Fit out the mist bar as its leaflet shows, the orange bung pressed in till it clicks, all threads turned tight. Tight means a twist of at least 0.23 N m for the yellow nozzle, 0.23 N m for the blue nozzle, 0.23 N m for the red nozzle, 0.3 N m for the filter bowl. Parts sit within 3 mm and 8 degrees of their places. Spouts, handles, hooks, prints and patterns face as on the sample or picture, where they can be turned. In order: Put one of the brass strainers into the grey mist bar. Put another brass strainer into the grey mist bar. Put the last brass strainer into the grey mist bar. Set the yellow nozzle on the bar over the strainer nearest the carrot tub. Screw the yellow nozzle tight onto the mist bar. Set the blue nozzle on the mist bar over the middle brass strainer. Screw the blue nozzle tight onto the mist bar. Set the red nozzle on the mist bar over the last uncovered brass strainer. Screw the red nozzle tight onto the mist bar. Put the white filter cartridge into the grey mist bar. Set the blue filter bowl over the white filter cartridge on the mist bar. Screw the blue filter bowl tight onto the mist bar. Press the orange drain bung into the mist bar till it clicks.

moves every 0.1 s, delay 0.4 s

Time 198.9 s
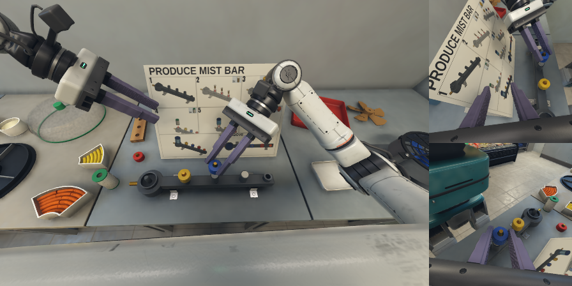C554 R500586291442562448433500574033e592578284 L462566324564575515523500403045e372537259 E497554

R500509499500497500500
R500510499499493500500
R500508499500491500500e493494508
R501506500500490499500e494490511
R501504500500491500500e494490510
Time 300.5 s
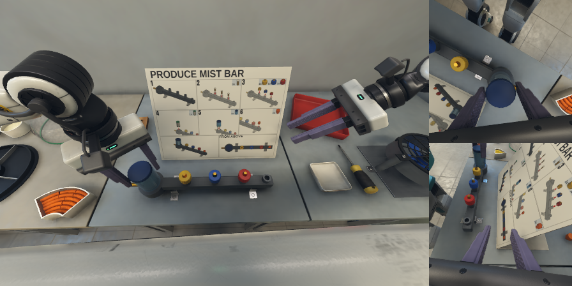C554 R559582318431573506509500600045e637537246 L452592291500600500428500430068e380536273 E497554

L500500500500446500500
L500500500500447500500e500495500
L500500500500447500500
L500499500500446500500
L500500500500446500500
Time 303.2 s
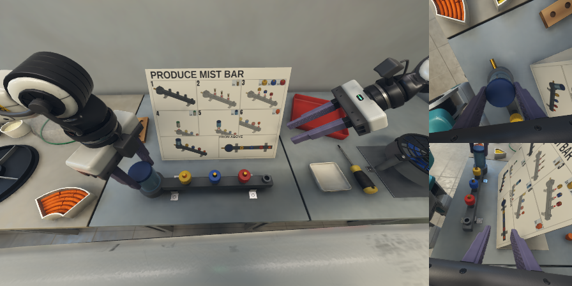C554 R559582318431573506509500600045e637537246 L452592291500600500524500597059e380533272 E497554

L500500500500555500500
L500500500500555500500
L500500501500555500500
L500500501500555500500
L500500501500556500500e501498501
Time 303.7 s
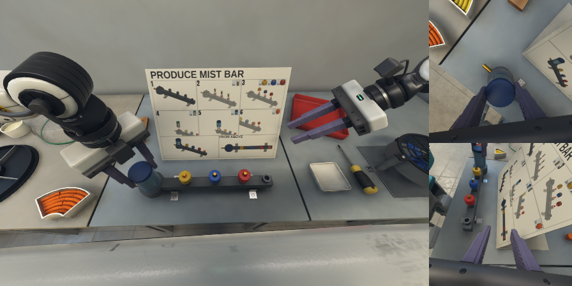C554 R559582318432573506509500600045e637537246 L452592291500600500571500570059e380533272 E497554

L500500501500556500500
L500500501500555500500
L501500501500555500500
L501500501500555500500
L501500501500555500500
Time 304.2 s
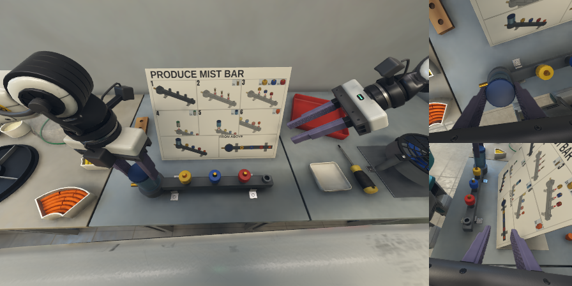C554 R559582318432573506509500600045e637537246 L452592291500600500597500475059e380533272 E497554

L501500500500556500500e499501500
L501500500500556500500
L501500500500555500500
L501500500500555500500e499501500
L501500500500556500500
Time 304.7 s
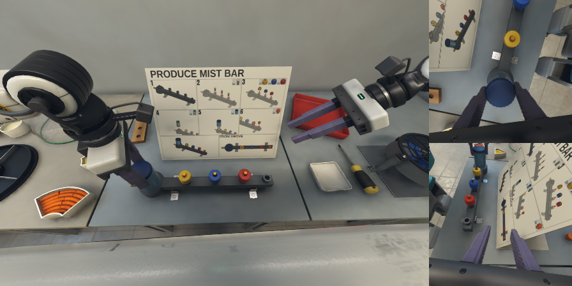C554 R559581318432573506509500600045e637537246 L452592291500600500518500402059e380535272 E497554

L501500500500556500500
L501500500500552500500
L501500500500537500500e498498499
L501500500500520500500
L501500500500508500500
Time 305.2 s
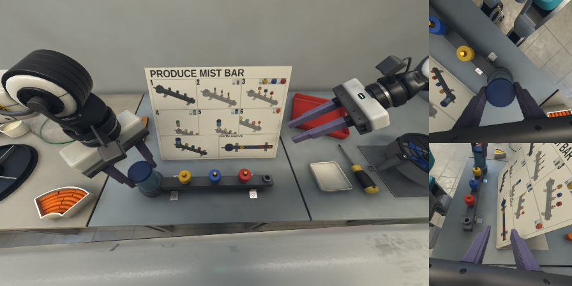C554 R559581318432573506509500600045e637537246 L452592291500600500432500427059e380535272 E497554

hold
hold
L501500500500500500500
L501500500500504500500
L501500500500522500500
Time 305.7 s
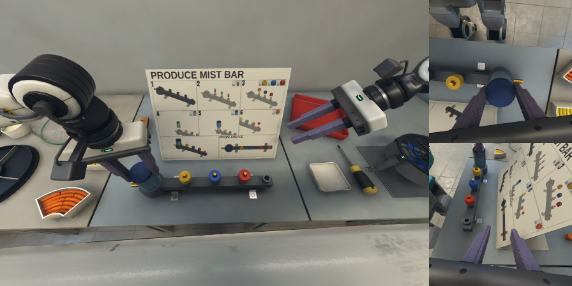C554 R559582318431573506509500600045e637537246 L452593291500600500403500476059e380536272 E497554

L501500500500539500500
L501500500500534500500
L500500500500520500500
L500500500500509500500
hold
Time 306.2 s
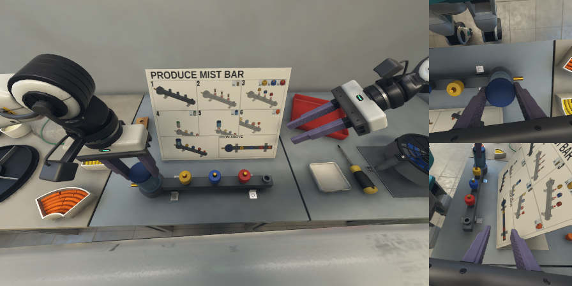C554 R559582318432573506509500600045e637537246 L452593291500600500400500498059e380536272 E497554

hold
L500500500500522500500
L500500500500541500500
L500500500500535500500
L500500500500520500500
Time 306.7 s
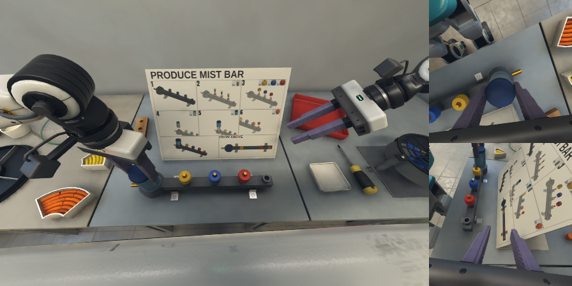C554 R559582318431573506509500600045e637537246 L452593291500600500403500525059e380537272 E497554

hold
L500500500500502500500
hold
hold
L500500500500513500500
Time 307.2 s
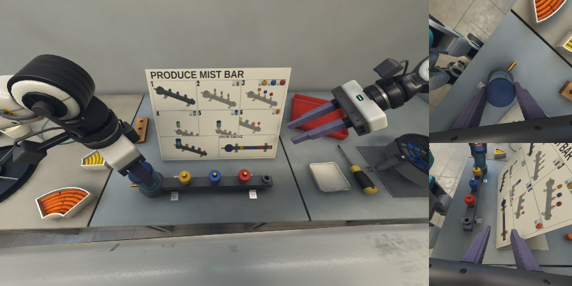C554 R559582318431573506509500600045e637537246 L452593291500600500426500567059e380538272 E497554

L500500500500525500500
L500500500500530500500
L500500500500528500510e500497500
L500500500500518500509
hold
hold
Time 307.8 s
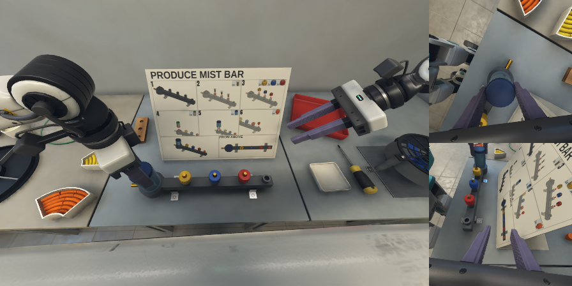C554 R559582318431573506509500600045e637537246 L452593291500600500444500583059e380538272 E497554

hold
hold
L500500500500497500500
L500500500500480500500
L500500500500462500500
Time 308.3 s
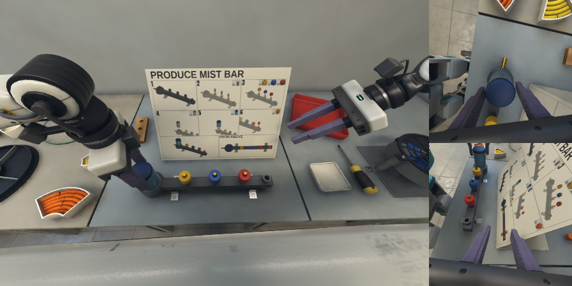C554 R559582318431573506509500600045e637537246 L452593291500600500464500593068e380537272 E497554

L500500500500454500500
L500500500500453500500
L500500500499453500500
L500500500500453500500e499497500
L500500500500452500500
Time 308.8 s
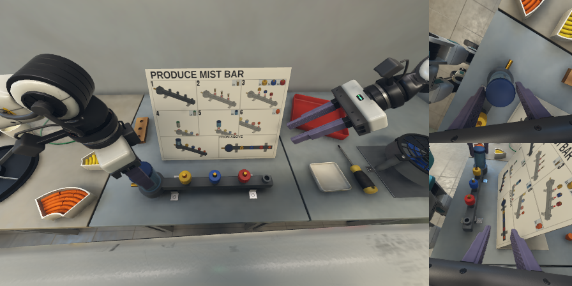C554 R559582318431573506509500600045e637537246 L452593291500600500432500573068e380537272 E497554

L500500499500455500500
L500500500500472500500
hold
hold
L500500500500500499500
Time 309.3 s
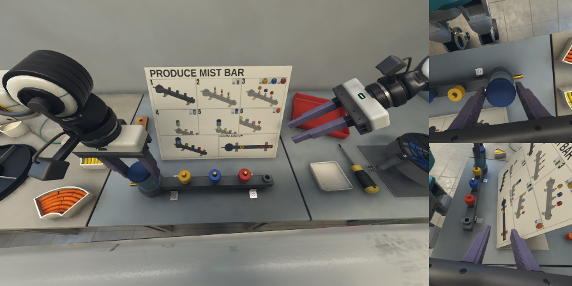C554 R559581318432573506509500600045e637537246 L452591291500600500400500493068e380536272 E497554

hold
hold
L500500500500500500488
hold
hold
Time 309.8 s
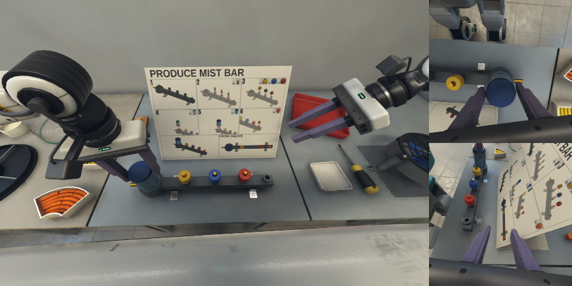C554 R559581318431573506509500600045e637537246 L452592291500600500403500477068e380536272 E497554

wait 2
L501500500500501500496
L500500500500502500500
L500500500500503500500
hold
L500500500500501500500
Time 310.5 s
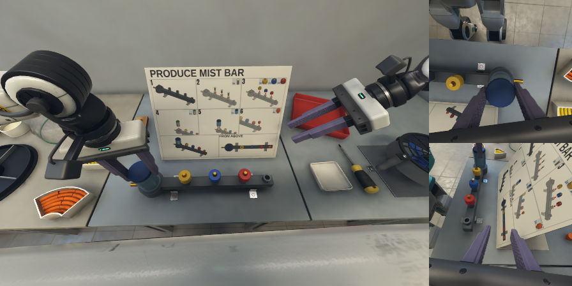C554 R559581318431573506509500600045e637537246 L452592291500600500403500477059e380536272 E497554

hold
hold
L500500500500523500500
L500500500500542500500e502500501
L500500500500535500500
L500500500500519500500
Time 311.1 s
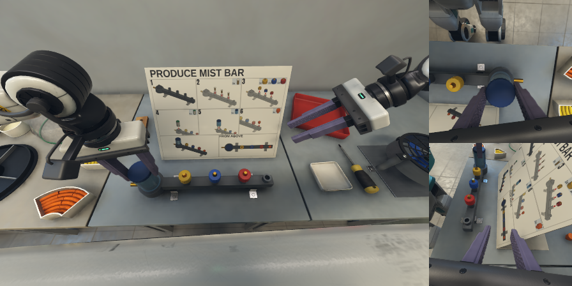C554 R559581318431573506509500600045e637537246 L452592291500600500402500480059e380536272 E497554

L500500500500509500500
hold
hold
L500500500500522500500
L500500500500541500500
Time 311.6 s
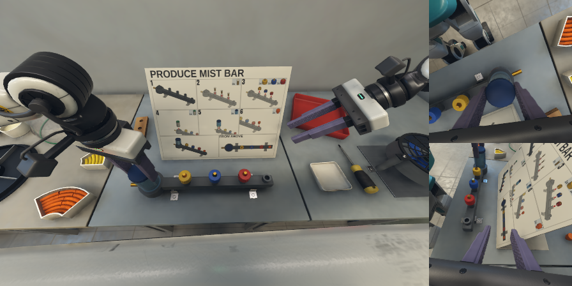C554 R559581318431573506509500600045e637537246 L452592291500600500404500528059e380537272 E497554

L500500500500535500500e502497501
L500500500500520500500
hold
L500500500500503500500
hold
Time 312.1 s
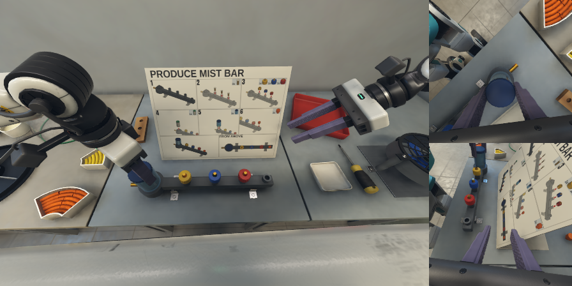C554 R559581318431573506509500600045e637537246 L452592291500600500421500562059e380537272 E497554

hold
L500500500500507500500
L500500500500514500500
L500500500500515500500
L500500500500512500500
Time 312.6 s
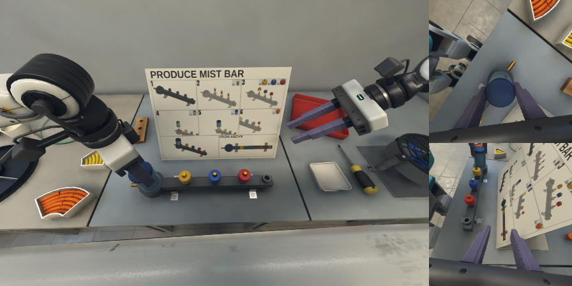C554 R559582318431573506509500600045e637537246 L452593291500600500429500570059e380537272 E497554

L500500500500508500500
hold
hold
L500500500500501500511
hold
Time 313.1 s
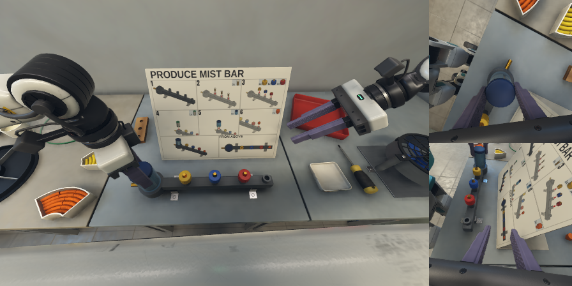C554 R559582318431573506509500600045e637537246 L452593291500600500444500583059e380537272 E497554

hold
hold
hold
hold
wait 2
R504501504500501500500 L500493500
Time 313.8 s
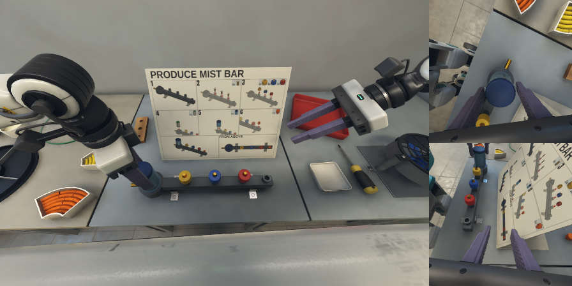C554 R559582318431573506509500600045e637537246 L452593291500600500445500583070e380537272 E497554

R509503510500502500500 L500486500501499500500
R517505521500504500500 L498479503502491499500
R522507531501505500500 L496476506503481497500
R522509540501506500500 L493482509504468494500
R517512545501505499500 L491491511504459492500
R510515548502504499500 L491497513504456490500
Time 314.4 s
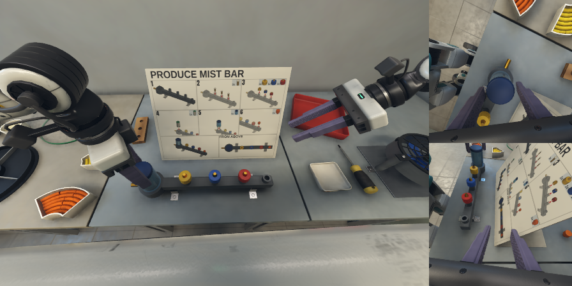C554 R563583323432573508512500599045e637538247 L452587291501600501441499580070e380535272 E497554

R504517549502504500500 L490499513503455488500
R498518549 L490499512501455487500e484498470
R492518548502502500500 L491498512500456486500
R487518547502503501500 L491497512499457485500
R484518547501504501500 L490497511498457484500
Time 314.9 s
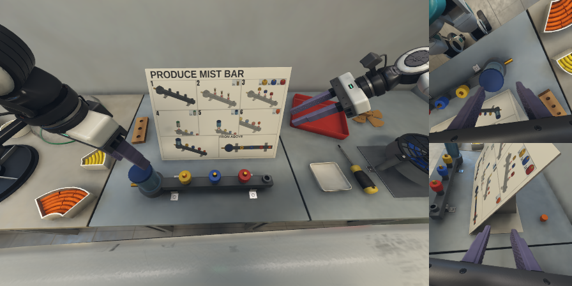C554 R571589344433572514519498598045e632543258 L448582296510599511404507529070e374533263 E497554

R480515547501506500500 L491495512496457483500
R476512546501508500500 L492494513495458481500
R471507543500512500500 L492493513494458480500
R467502540499517500500e478498517 L491493513493459479500
R467499534499520500500e488497509 L491493514492461477500
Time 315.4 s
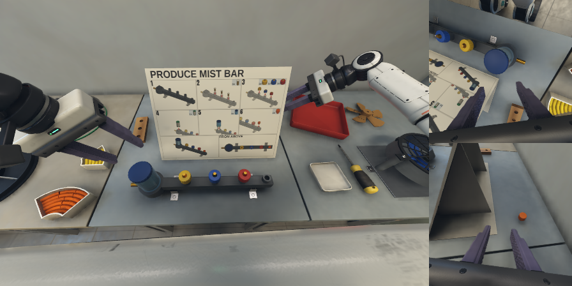C554 R565599369432571518524498597045e617551279 L443580303523594524420532450070e367533247 E497554

R469499525500519500500 L492494513491462476500
R478502514500514501500 L491495511490463475500
R489506506500507501500 L490495509489464474500
R497505502500503500500 L488495505488466475500
R499502501 L487496501488471477500
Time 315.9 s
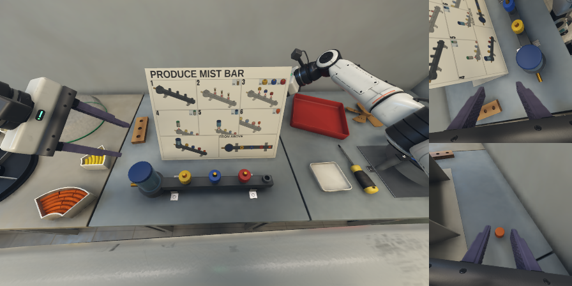C554 R548602391440571537552500585045e602551292 L438576311539585535501538407070e364532231 E497554

L489497499491479483500
L493499498495488489500
L497500498498495495500
hold
L500500500
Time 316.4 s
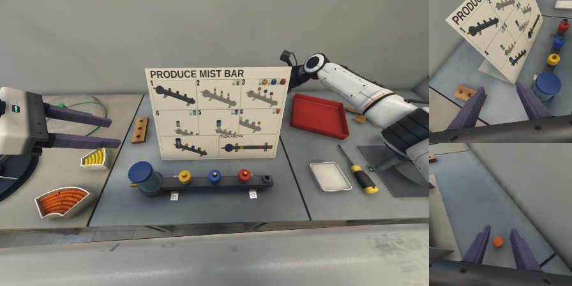C554 R545604392442571541558500582045e602552292 L432574313550575544560507420070e363530219 E497554

hold
R500501500 L500500500500500500500
R500506499
R500512499
R500519499
R499522500
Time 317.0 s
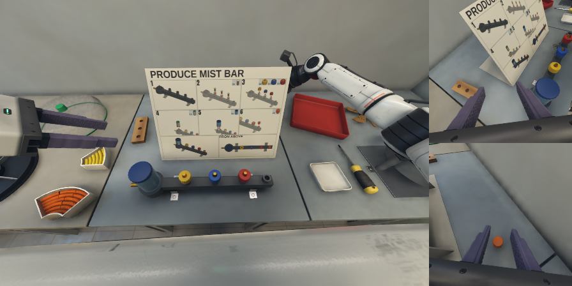C554 R545603392442571541558500582045e602552292 L431574313551573545566500425070e364529215 E497554

R500520500
R500515500
R500508500
hold
hold
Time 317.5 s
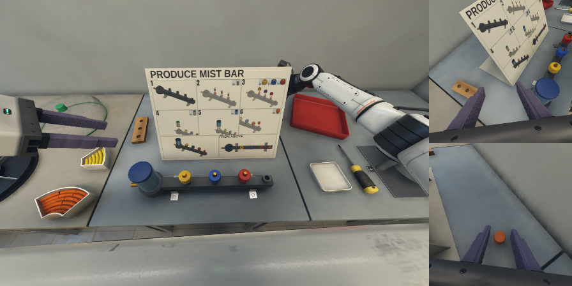C554 R545613392442571540558500582045e600557292 L431574313551573545566500425070e364529215 E497554

R500500500500500500469
hold
hold
hold
hold
hold
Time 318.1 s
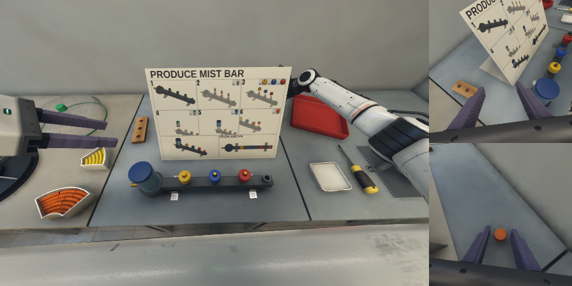C554 R545615392442571541558500582043e599558292 L431574313551573545566500425070e364529215 E497554

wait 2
R501493499
R504486496500499500500
R513481485500494501500
R522479473500490502500
R529481463499487502500e530491481
R531484457499485502500
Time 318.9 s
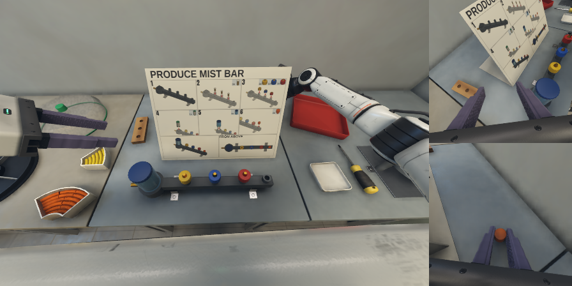C554 R545613392442571540558500582024e600557291 L431574313551573545566500425070e364529215 E497554

R530486454499485501500
R529488452498486501500
R526487451498487501500
R521487449499488501500
R515486447500489500500
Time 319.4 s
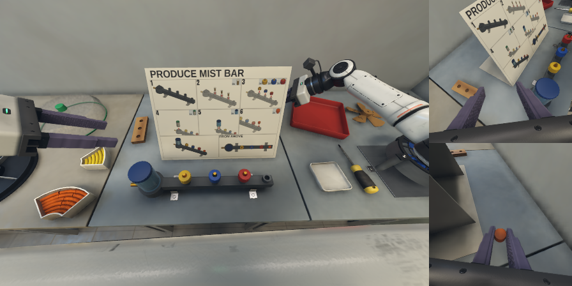C554 R559603374434569528540502592024e613553283 L431574313551573545566500425070e364529215 E497554

R509484445500490499500
R502484445500490499500e521481465
R495485446500490499500
R487485447500491500500
R480486448499491500500
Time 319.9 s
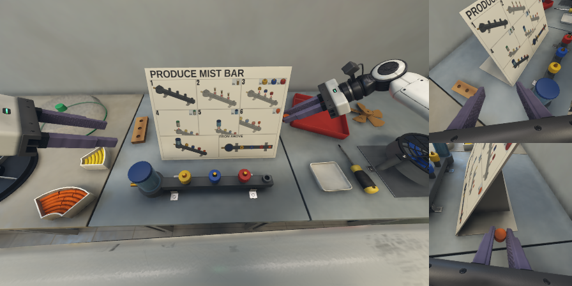C554 R570595344429570512518502598024e630548262 L431574313551573545566500425070e364529215 E497554

R473487451500490500500
R469488454500489500500
R466490456500489500500
R464492457500488501500
R464497461500489501500
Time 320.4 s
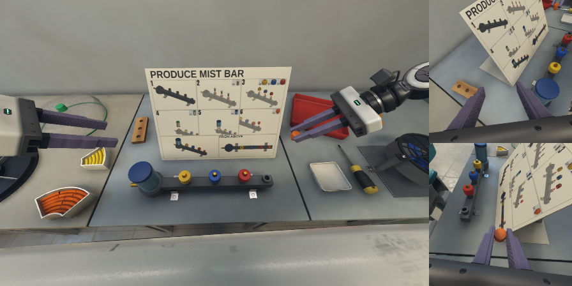C554 R562587316430571500501501600024e637538246 L431574313551573545566500425070e364529215 E497554

R466502467500490501500
R477507478500493501500
R488509488
R495506495500499500500
R499502499
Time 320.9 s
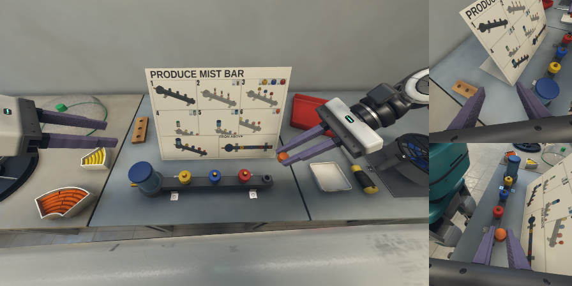C554 R545584296431571488483500599024e637537244 L431574313551573545566500425070e364529215 E497554

hold
hold
R500505500500502500500
R500512500500505500500
R500519500500508500500
